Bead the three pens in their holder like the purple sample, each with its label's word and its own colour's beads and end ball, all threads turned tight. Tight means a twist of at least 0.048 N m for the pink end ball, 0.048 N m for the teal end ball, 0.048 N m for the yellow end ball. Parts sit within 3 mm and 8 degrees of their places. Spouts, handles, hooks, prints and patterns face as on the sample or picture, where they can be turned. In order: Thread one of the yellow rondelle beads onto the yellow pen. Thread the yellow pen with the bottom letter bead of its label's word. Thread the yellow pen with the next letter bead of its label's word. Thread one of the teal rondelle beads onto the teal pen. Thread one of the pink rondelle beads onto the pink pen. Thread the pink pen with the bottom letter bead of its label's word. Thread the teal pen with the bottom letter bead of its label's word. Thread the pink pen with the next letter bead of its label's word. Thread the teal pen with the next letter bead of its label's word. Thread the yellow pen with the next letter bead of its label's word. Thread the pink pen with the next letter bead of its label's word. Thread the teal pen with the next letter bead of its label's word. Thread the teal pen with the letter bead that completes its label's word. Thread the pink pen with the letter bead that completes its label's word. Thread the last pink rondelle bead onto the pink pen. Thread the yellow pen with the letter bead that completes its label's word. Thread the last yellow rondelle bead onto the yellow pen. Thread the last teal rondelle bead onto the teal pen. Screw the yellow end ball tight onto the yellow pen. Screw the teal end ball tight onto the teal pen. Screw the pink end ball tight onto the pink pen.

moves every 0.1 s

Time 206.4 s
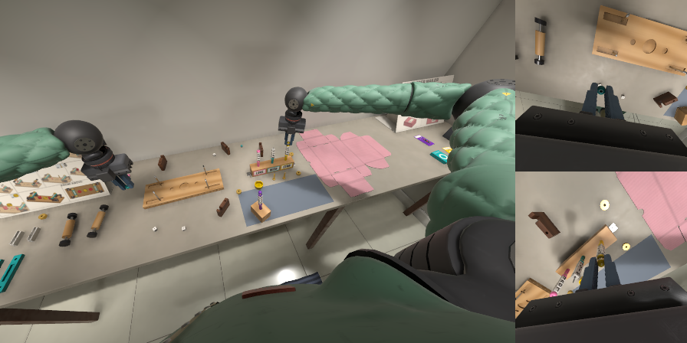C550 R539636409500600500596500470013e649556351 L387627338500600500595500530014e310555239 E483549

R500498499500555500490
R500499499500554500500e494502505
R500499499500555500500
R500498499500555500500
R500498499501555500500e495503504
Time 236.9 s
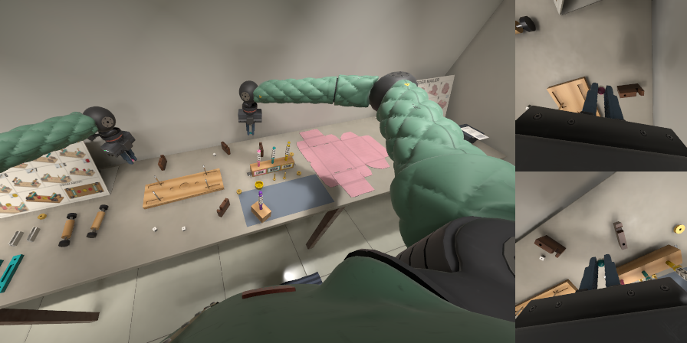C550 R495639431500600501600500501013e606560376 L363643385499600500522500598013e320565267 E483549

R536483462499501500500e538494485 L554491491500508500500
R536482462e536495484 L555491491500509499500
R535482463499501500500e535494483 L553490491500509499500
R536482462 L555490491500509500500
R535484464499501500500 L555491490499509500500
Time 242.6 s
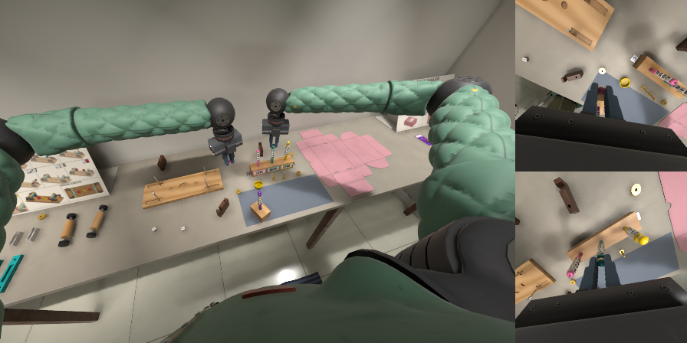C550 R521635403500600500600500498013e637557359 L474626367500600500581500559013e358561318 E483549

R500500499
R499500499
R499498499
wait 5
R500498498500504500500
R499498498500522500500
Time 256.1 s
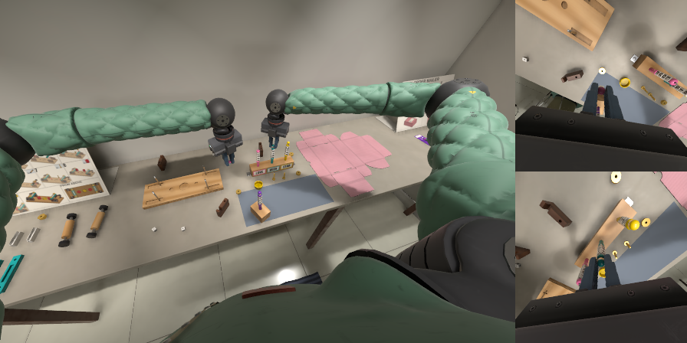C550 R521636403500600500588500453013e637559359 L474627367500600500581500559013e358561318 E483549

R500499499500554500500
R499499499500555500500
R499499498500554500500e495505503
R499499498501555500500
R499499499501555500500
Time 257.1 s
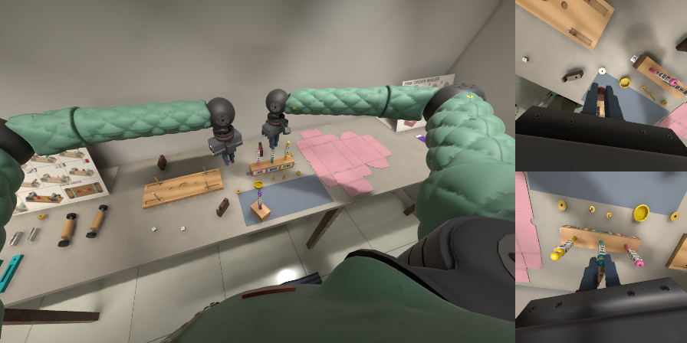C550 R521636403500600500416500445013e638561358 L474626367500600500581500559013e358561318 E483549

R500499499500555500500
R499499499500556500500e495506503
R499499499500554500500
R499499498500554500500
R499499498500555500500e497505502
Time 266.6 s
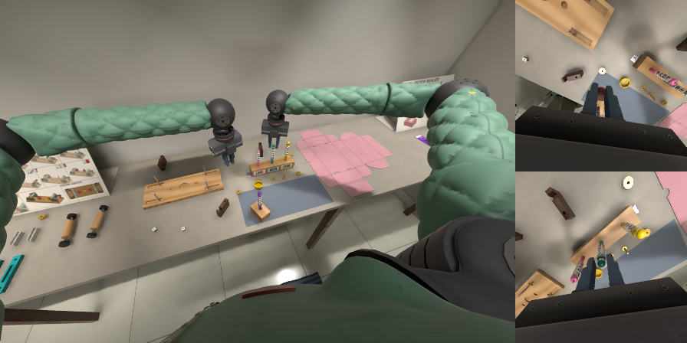C550 R521637403500600500600500492021e637558359 L474627367500600500581500559013e358561318 E483549

R499498498500446500500
R499498498500445499488e493499505
R499498499500473499500
R499498499500516500500
R500498499500542500500
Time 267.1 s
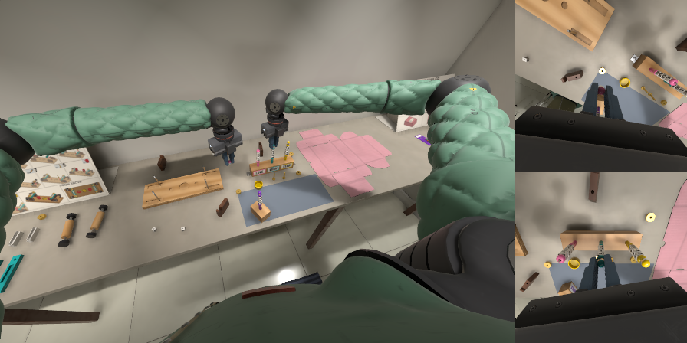C550 R521636403500600500590500543013e637557359 L474626367500600500581500559013e358561318 E483549

R500499498501549500500e495504503
R499499498501549500500
R499498499500549500500
R500498499500551500490e495505503
R499498499500550500500
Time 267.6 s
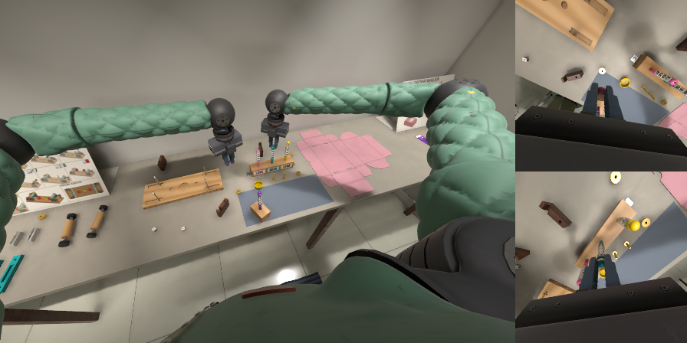C550 R521636403501600500588499453013e637559359 L474627367500600500581500559013e358561318 E483549

R499498498501550500500
R499499498501549500500e496503503
R499499499500549501500
R499498499500550501500
R500498499500550500500
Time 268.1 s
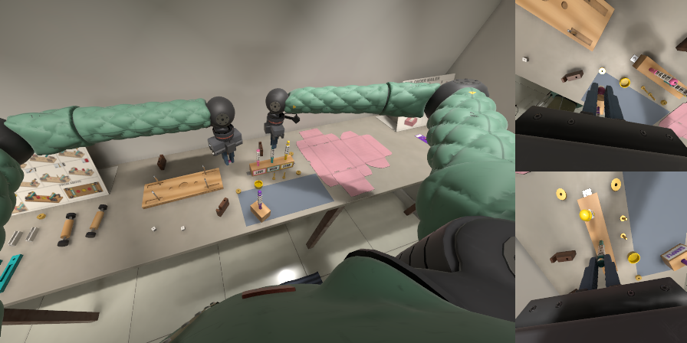C550 R521635403500600500513500401013e637559359 L474626367500600500581500559013e358561318 E483549

R500498499500550500500e495503503
R499498499501550500500
R499498499501549500500
R499499498501550500500
R499499499500549500500e495505503
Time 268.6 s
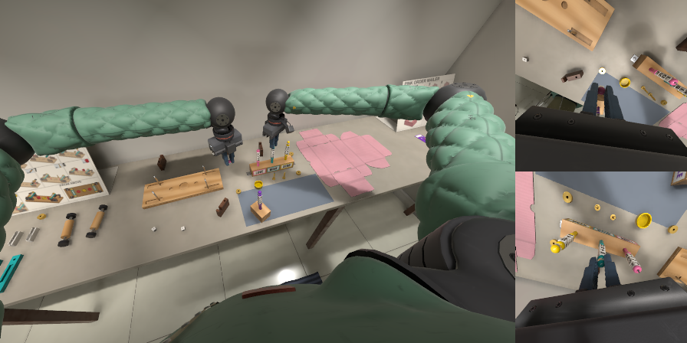C550 R521636403500600500428500431013e638561358 L474626367500600500581500559013e358561318 E483549

R499499499500551500500
R499498499500550500500
R500498498500550500500e495503503
R500498499501549500500
R499498499501537500500
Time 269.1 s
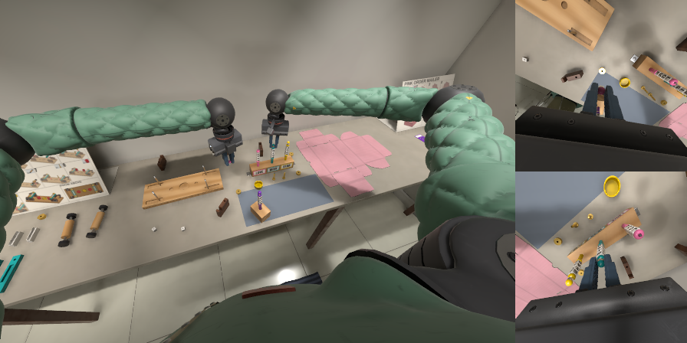C550 R521636403500600500402500520013e638562358 L474626367500600500581500559013e358561318 E483549

R499498498500516500500
hold
hold
R499498499500507500500
R499499499500515500500
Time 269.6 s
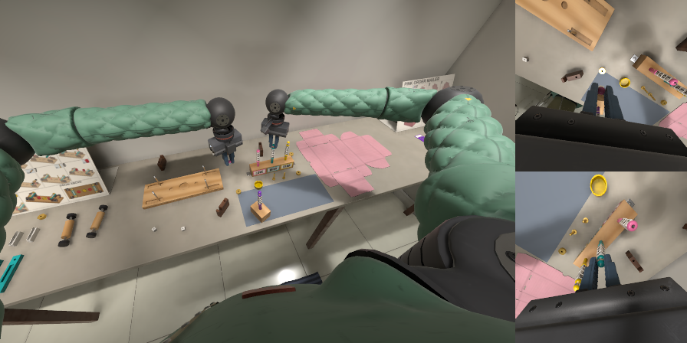C550 R521636403500600500407500537013e638563358 L474626367500600500581500559013e358561318 E483549

R499499499501518500500
R500498499501517500500
R500498499500513500500
R499498499500495500500
hold
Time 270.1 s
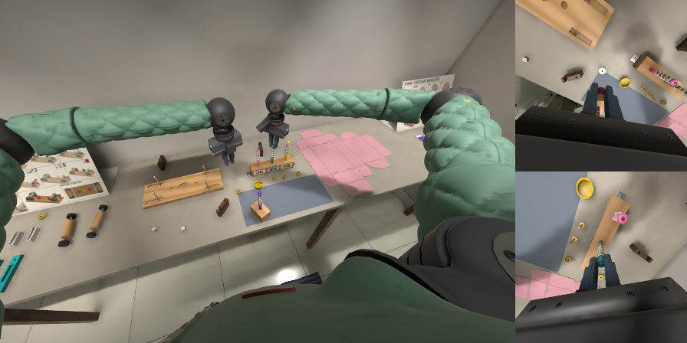C550 R521636403500600500416500554013e638564358 L474626367500600500581500559013e358561318 E483549

hold
hold
hold
R499498499500506500500
R499498499500512500500
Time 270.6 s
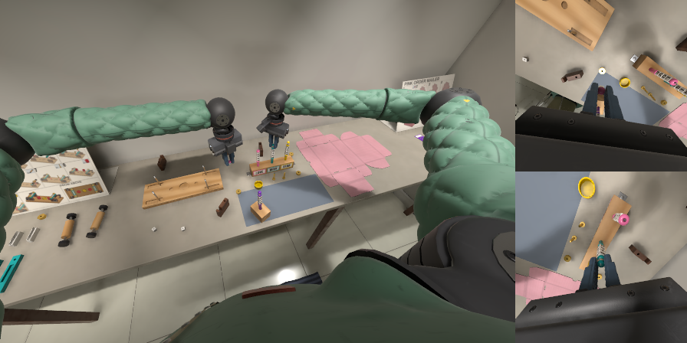C550 R520636403501600500417501556013e637564358 L474626367500600500581500559013e358561318 E483549

R500498498500514501500
R500498499501513501500
R500498499501509500500
hold
hold
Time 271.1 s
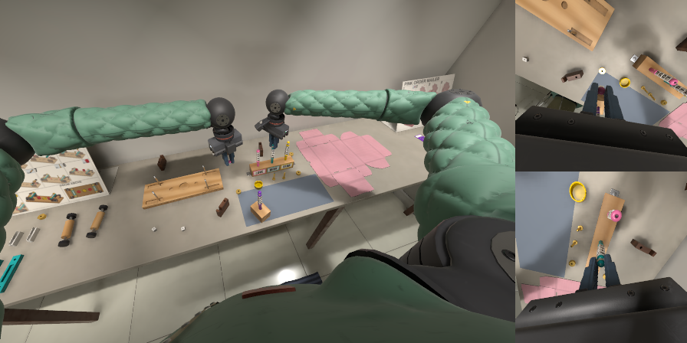C550 R521636403500600500427500568013e638565358 L474626367500600500581500559013e358561318 E483549

R499499499500491500500
R499499499500484500500e494500504
R499498499500488500500
R499498499500496500518
hold
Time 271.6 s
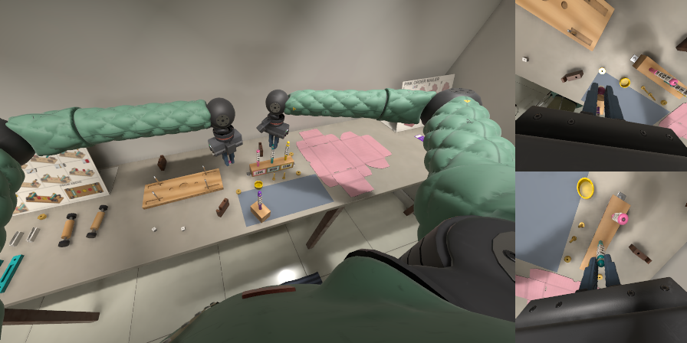C550 R520636403500600500417500556013e638564358 L474627367500600500581500559013e358561318 E483549

hold
hold
R500497498 L500498500
R500491498500502500500 L506498506
R500483499500506500500 L514499513
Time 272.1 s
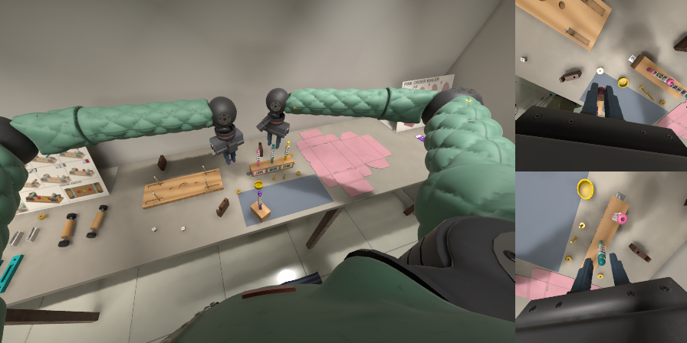C550 R521634403500600500419500558031e638564358 L476626370500600500581500559013e360561319 E483549

R506474501500509500500 L523499523
R514469502500511500500 L530498531
R527478504500508500500e515491489 L535498535e542502527
R540491507500504499500e522494483 L536498536e544501526
R544499508e523499480 L534497535e542502523
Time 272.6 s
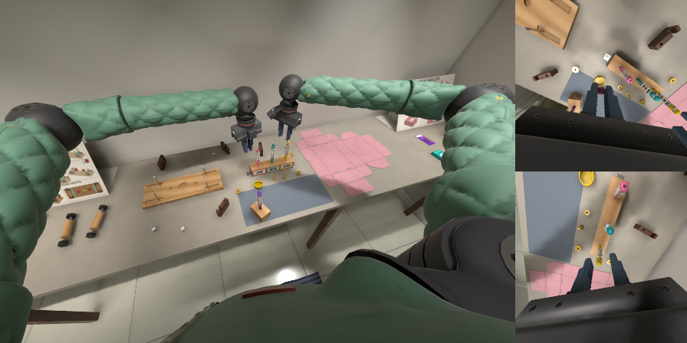C550 R535624405500600500427500568031e646559351 L493626387500600499581501559013e378561331 E483549

R544501508e522502480 L531498532
R540502507500500500500e520501481 L522501523
R537502506 L513504514
R527501504 L504502506
R517500503
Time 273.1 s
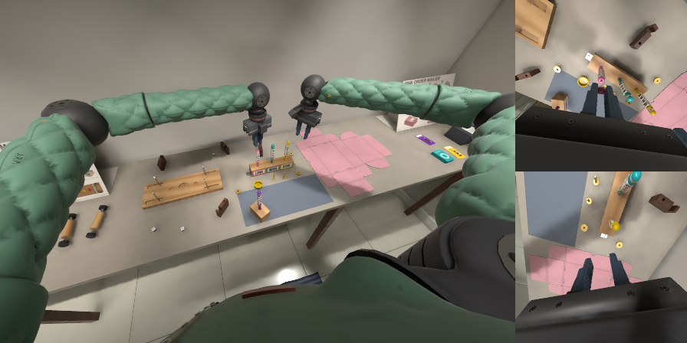C550 R553626409500600500427500568031e658558340 L502628397500600500581500559013e390562337 E483549

R508499501 L499498499
hold
hold
hold
hold
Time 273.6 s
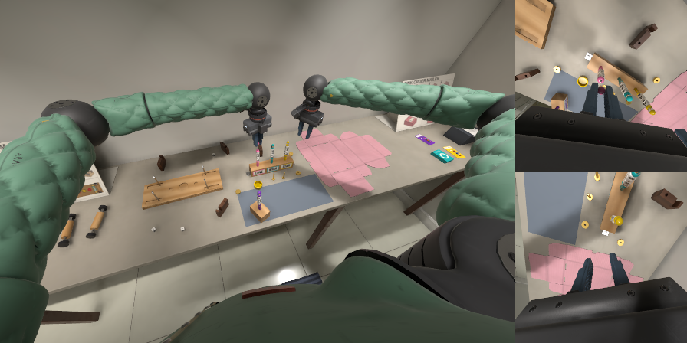C550 R555626410500600500427500568031e659558338 L502628397500600500581500559013e390562337 E483549

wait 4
L499498498
hold
L499498499
hold
hold
hold
L499501498
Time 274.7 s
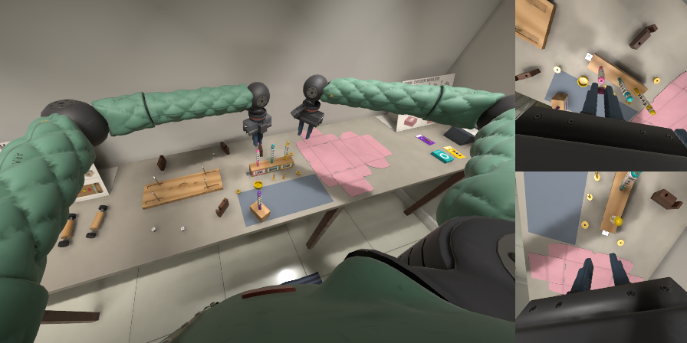C550 R555626410500600500427500568031e659558339 L502628397500600500581500559013e390562337 E483549

L499503498
L500504499
L500504499
L500504499
L499504499
